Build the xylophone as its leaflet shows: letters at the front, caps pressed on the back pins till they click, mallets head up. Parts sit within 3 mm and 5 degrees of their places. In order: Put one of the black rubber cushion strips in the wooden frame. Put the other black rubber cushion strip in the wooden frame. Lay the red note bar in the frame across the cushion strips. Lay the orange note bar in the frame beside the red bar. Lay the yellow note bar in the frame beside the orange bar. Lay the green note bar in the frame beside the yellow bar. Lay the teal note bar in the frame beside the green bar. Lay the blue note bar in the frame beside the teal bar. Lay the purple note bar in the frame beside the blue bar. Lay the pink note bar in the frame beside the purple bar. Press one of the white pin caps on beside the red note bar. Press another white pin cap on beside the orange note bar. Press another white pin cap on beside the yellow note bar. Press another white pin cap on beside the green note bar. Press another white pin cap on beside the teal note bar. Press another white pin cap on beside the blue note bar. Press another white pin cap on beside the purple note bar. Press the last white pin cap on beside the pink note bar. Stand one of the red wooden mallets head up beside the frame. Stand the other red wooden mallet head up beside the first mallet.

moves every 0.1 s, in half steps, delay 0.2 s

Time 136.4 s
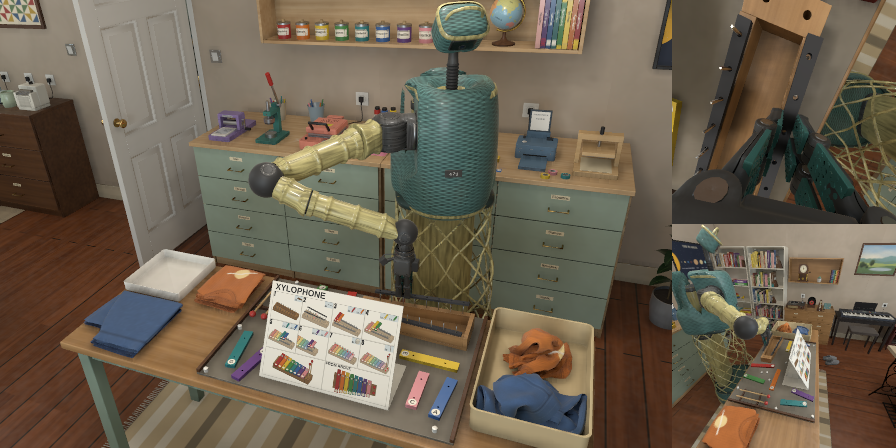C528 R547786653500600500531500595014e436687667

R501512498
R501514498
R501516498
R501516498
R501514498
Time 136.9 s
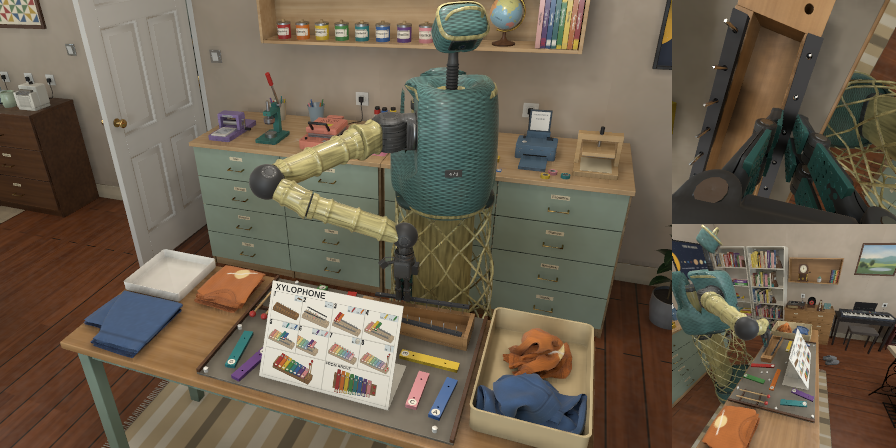C528 R547789653500600500531500595014e437688667

R501514498
R499514497
R499514497
R501514496
R503512497500500500510
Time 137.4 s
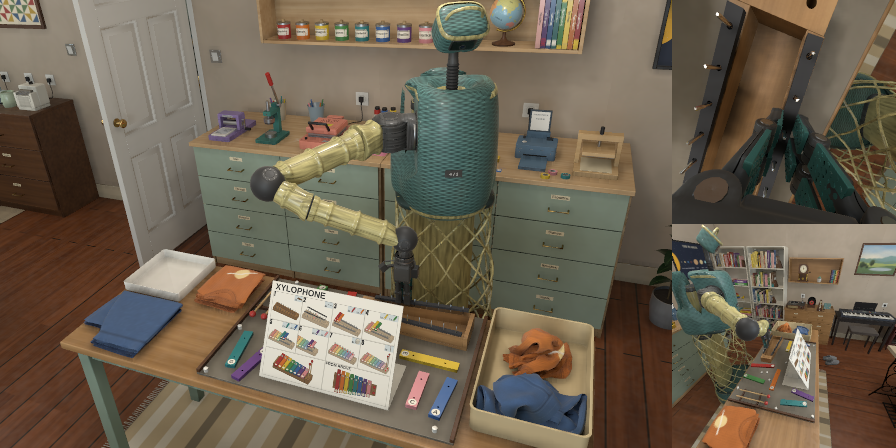C528 R547792653500600500531500595014e437690666

R501508498
hold
hold
hold
hold
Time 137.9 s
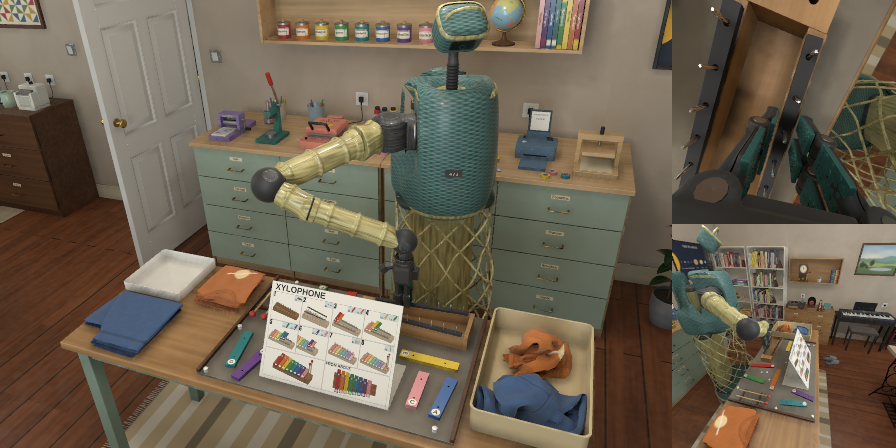C528 R547794653500600500531500595025e438691666

R501486498e487494517
R501470498e485484518
R501458498502502501500e485476516
R495454492502506501534e478472524
R476450472500520500500
R455452455500534500500
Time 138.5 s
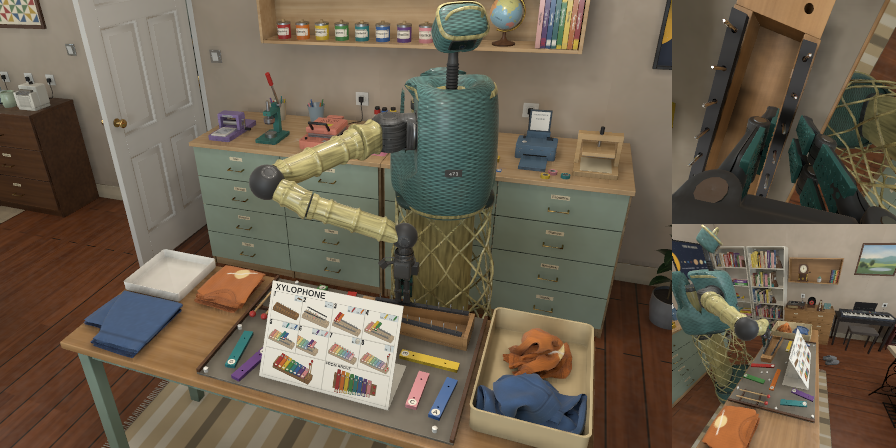C528 R547788653500600500532500595025e436688667

R433464445502546501500
R419478442502556501500
R410486455500562500500e448486598
R405486475499564502500e448492609
R406490505499564502500e449496622
